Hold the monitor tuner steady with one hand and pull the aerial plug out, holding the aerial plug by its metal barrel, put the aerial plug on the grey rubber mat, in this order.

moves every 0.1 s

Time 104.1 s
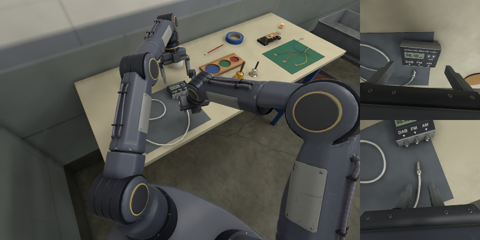C555 R512644364490593536597500526034e559552291 L498637408517592465590500543109e472581350

R510484470 L498468503
R508489478 L498478499501500500500
R504494487 L499488498
R501498495
hold
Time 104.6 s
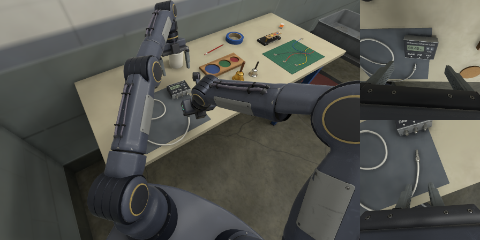C555 R514640357490593536597500526034e563545283 L497629408517592466590499543109e474584351

hold
hold
hold
hold
hold
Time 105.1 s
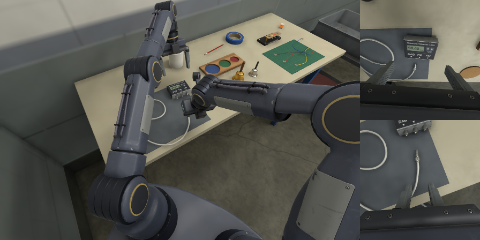C555 R514640357490593536597500526034e563545283 L497629408517592466590499543109e474584351

hold
hold
hold
hold
hold
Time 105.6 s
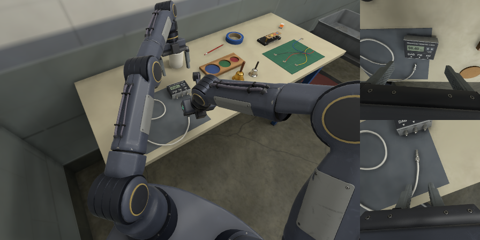C555 R514640357490593536597500526034e563545283 L497629408517592466590499543109e474584351

done
